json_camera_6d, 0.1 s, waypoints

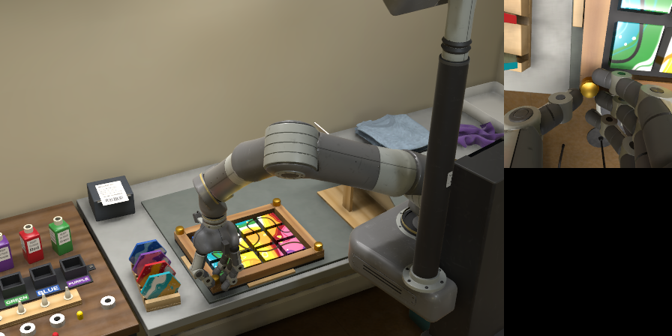R -90 282 2017, 1 85 53, 87 -26 41, 15, tips 0 -19 176, 30 13 178, 0 19 178, -30 8 178. Base. Camera 1363, -1 -85 -52
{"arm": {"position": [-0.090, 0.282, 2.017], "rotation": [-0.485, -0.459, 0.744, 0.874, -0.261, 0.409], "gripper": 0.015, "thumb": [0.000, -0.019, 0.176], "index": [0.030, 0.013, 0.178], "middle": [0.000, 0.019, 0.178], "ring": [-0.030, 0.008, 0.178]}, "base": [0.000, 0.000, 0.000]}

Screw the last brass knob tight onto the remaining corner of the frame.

{"arm": {"position": [-0.091, 0.283, 2.017], "rotation": [-0.442, -0.471, 0.763, 0.897, -0.239, 0.372], "gripper": 0.000, "thumb": [0.000, -0.002, 0.168], "index": [0.030, 0.006, 0.174], "middle": [0.000, 0.011, 0.175], "ring": [-0.030, 0.002, 0.174]}, "base": [0.000, 0.000, -0.001]}
